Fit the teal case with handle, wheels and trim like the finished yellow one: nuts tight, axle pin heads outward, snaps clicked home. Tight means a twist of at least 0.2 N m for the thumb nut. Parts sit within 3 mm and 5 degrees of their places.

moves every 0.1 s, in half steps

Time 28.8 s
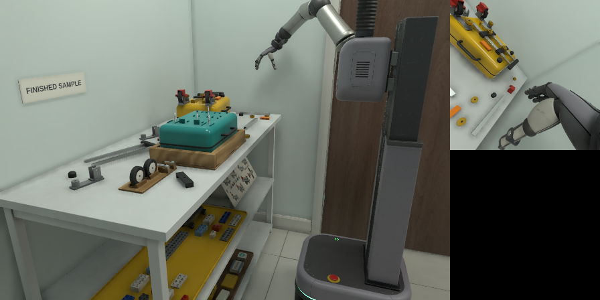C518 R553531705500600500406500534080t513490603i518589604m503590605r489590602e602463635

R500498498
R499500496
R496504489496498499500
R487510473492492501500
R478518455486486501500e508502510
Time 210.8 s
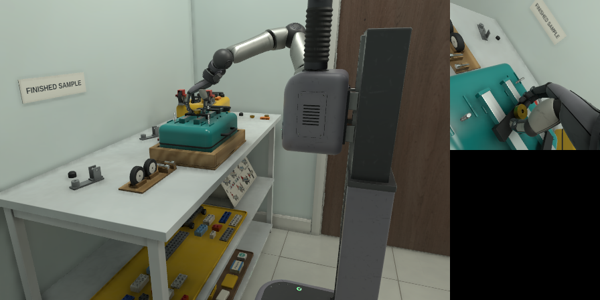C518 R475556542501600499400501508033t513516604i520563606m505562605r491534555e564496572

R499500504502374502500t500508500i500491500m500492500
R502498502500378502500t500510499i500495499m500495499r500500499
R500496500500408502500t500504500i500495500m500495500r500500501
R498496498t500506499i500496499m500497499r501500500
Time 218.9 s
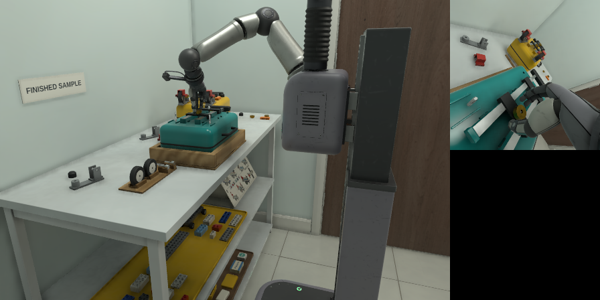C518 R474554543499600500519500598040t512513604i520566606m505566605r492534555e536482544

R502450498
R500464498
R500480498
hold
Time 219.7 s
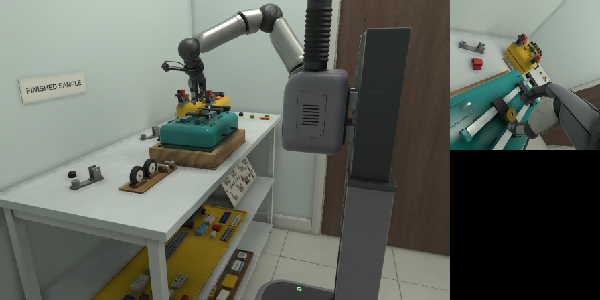C518 R474547543500600501519500598043t512512604i520567605m505567605r492534555e538480543

B500479500
B500464500
B500452499
B500444499
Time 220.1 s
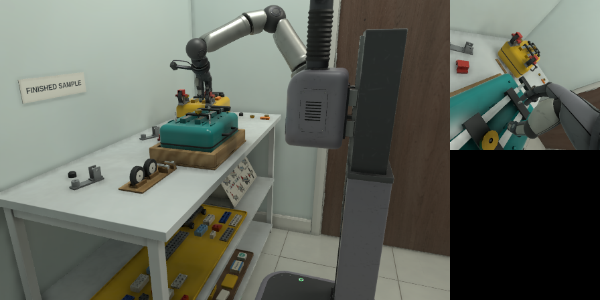C518 R480547559500600501519499598043t512512604i520567605m505567605r492534555e543480556

B500442500
B500445500
B500452499
B500462499
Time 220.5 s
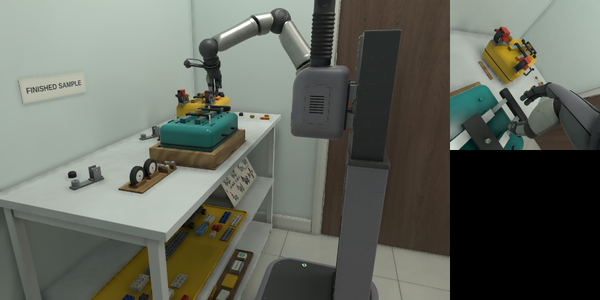C518 R488548581499600500519500598043t512512604i520567605m505567605r492534555e551480579

B500475500
B500490500
hold
hold
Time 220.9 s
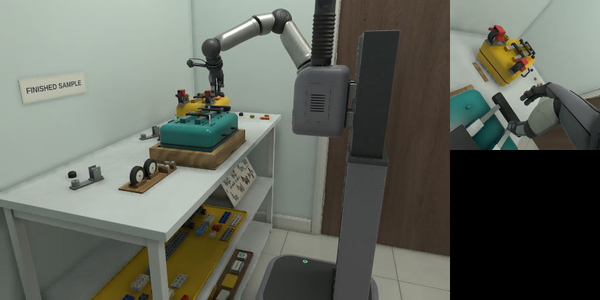C518 R489547585500600500519500598043t512512604i520567605m505567605r492534555e553480585

R512506524 B500499500
R526518560500502500500
R541530597500504500500e543512555
R552538619500506500500e555520569
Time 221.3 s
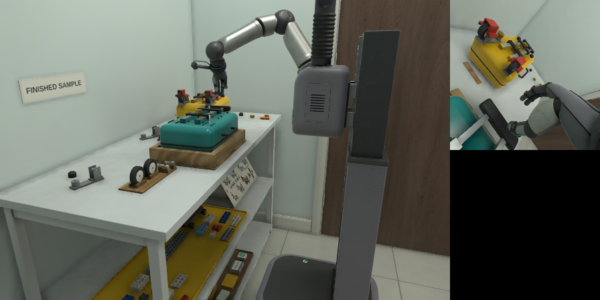C518 R493551595500600500520500598043t512512604i520567605m505567605r492534555e556480590

R557542632500506500500e561526576
R562544641500506500500e566532573
R563546644500506500500e565536569
R563546644500506500500e564540562
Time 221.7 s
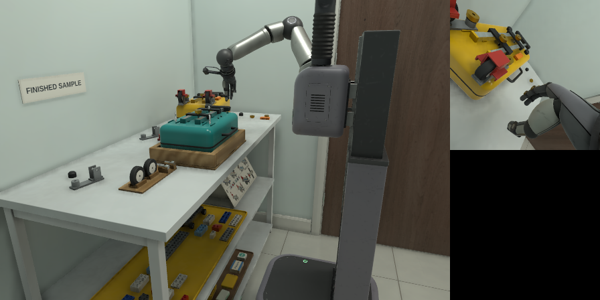C518 R503558619499600500524500597043t512512604i520567605m505567605r492534555e567485602

R561546643502506500500e559542555
R561546643502506500500e556546551
R561546643502506498500e551548546
R563546646502506498500e545548541
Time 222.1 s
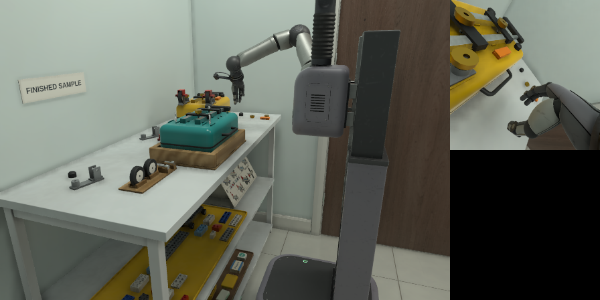C518 R514566643500600500527500596043t512512604i520567605m505567605r492534555e577493611

R563546646502506498500e538550537
R563546646500506500500e530550534
R561546643500506500500e521552530
R561546643502506500500e511554528
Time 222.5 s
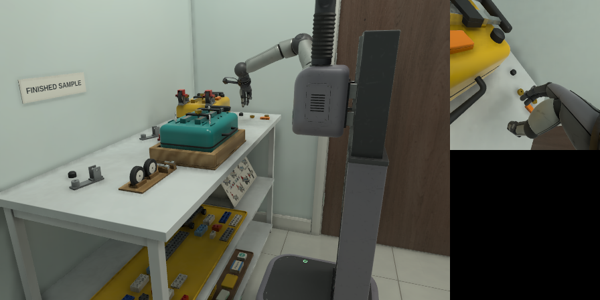C518 R524574668500600499530501595043t512512604i520567605m505567605r492534555e582501617

R557542632e502552525
R552536619502504500500e494550521
R542528595502504500500e489542516
R532520573e488534512
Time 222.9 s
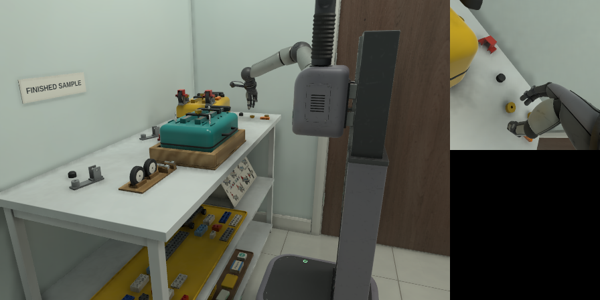C518 R532580687500600499533501595043t512512604i520567605m505567605r492534555e582510621

R518510544
hold
R503498507
hold
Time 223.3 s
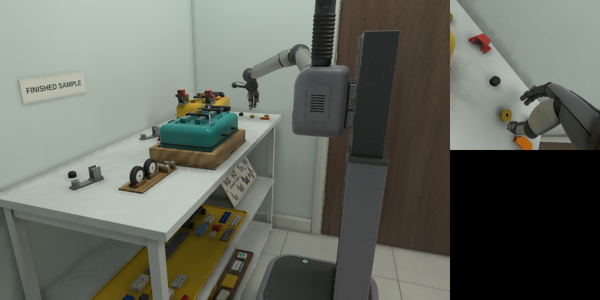C518 R534581691500600500533500594043t512512604i520567605m505567605r492534555e581512622

R500498498
hold
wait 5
R502524498
R504550501t500505500i500496500m500496500
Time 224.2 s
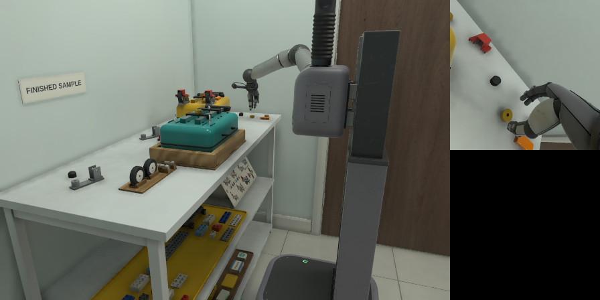C518 R534583691500600500533500594043t512512604i520567605m505567605r492534555e581512622

R504568501500502498500t500506500i500495500m500495500
R502566500i500495500m500495500
R500544498t500504500i500495500m500495500
Rt500504500i500494500m500495500
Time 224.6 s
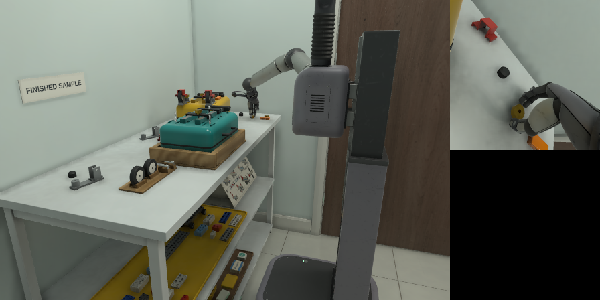C518 R534593692501600500534500594030t513518604i520560606m505561605r492534555e577516622

Ri500494500m500495500
Rt500504500i500494500m500495500
Rt500504500i500494500m500495500
Rt500504500i500494500m500495500
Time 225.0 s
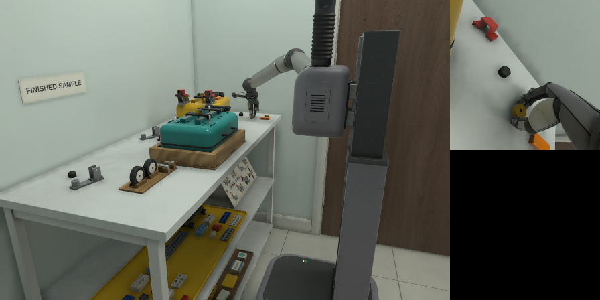C518 R534594692500600500534500594021t513521604i520554606m505555605r492534555e577516622

Rt500499500i500499499m500498500
Rt500505499i500497499m500499499
Rt501511497i499496498m500497498r500500498
Rt501515496i499494498m500496498
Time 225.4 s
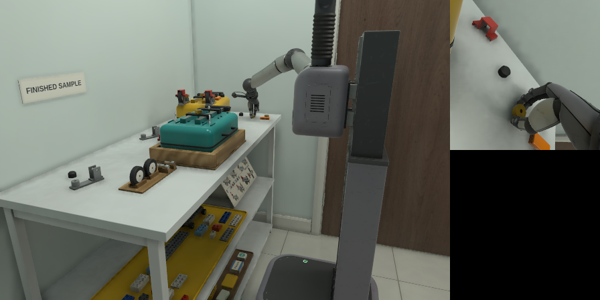C518 R534594692500600500534500594019t513522604i520553605m505554605r492534554e577516622

Rt501513497m500495498r500500497
R500498498i499493498m500494498
Rr500500498
Rr500500498
hold
Rr500500498
hold
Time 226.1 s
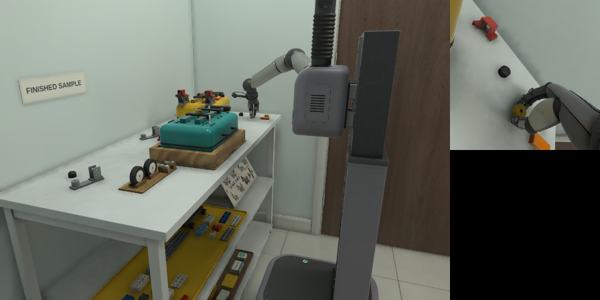C518 R534594692500600500534500594018t512522604i520552605m506554605r492534550e577516622

Rt502513497r500500498
R500496498
R498482498500498500500
R494464497500496500500r500501499
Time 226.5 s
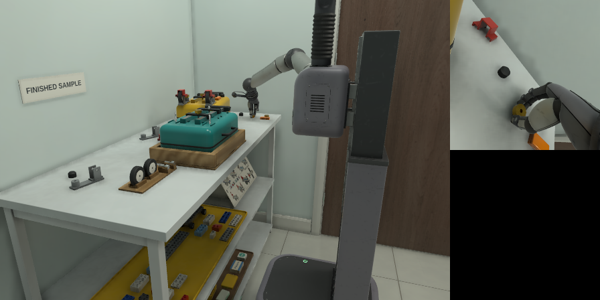C518 R534593692501600500533500594018t513523604i520553605m506554605r492534548e577516622

R479442492500486500500e517482497
R458424486500476500500e515478495
R429406477500458500500
R406392467500442500500r500501499
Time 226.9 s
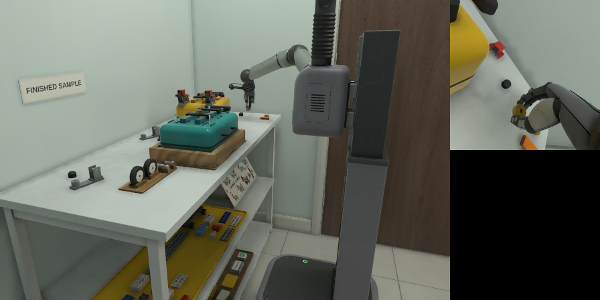C518 R526580689501600500518500598018t513523604i520553605m506554605r492535548e579512622

R390382456500432500500
R386382447500428502500
R382390436500424502500
R379402425500420502500
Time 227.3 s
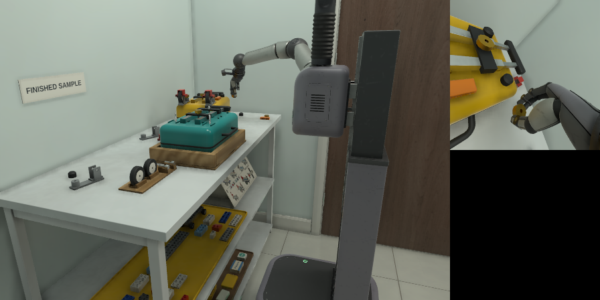C518 R507562681500600500476500597018t513523604i520553605m506554605r492536547e577506619

R376422409502414500500e477488492
R377440394502408500500
R381454381500406500500
R389458372500404502500
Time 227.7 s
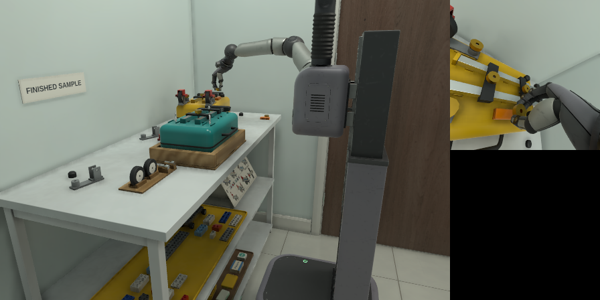C518 R487552663501600500431500573018t513523604i520553605m506554605r492536547e573504617

R399458364500404502500
R410458356500404502500
R424460348500402500500e466510496
R435466340500400500500
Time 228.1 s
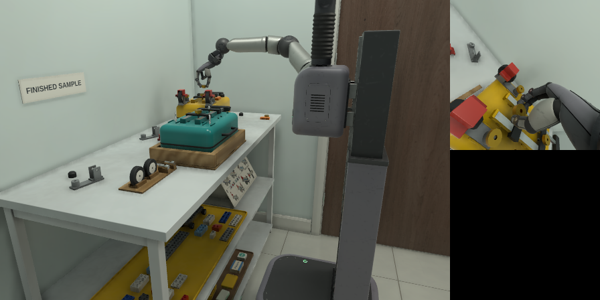C518 R473546643500600501405500532018t513523604i520553605m506554605r492536547e567504616

R451478335500396500500
R464492329498394502500
R480504328498392502500
R496510329498390500500
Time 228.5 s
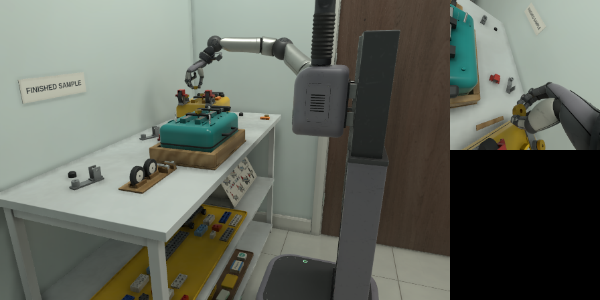C518 R466544612500600501406500466018t513523604i520553605m506554605r492536547e561506615

R512514333498388500500
R527514340498388500500e459526493
R539516351498388500500
R549516363498388500500
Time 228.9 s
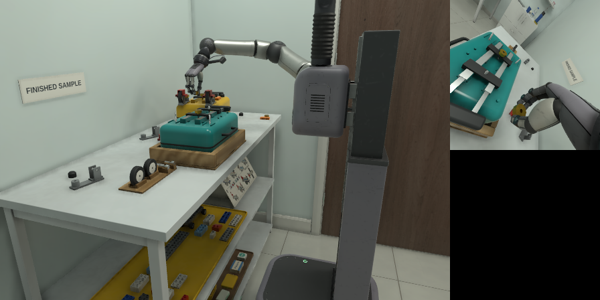C518 R469546589499600500438500421018t513523604i520553605m506554605r492536547e555509613

R557516378500392500500
R559514397500398500500
R555512421500414498500
R545512443498432498500
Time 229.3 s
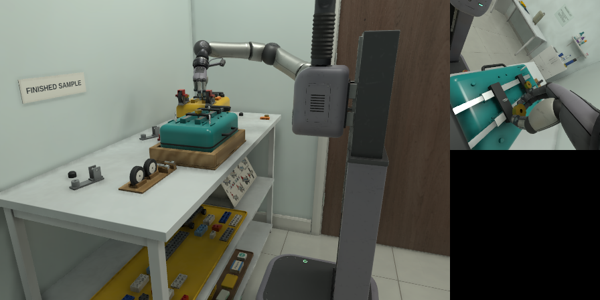C518 R478549571499600500493500400018t513523604i520553605m506554605r492536547e549510610

R533518461498450498500
R523520474498466500500
R513516484500480500500
hold
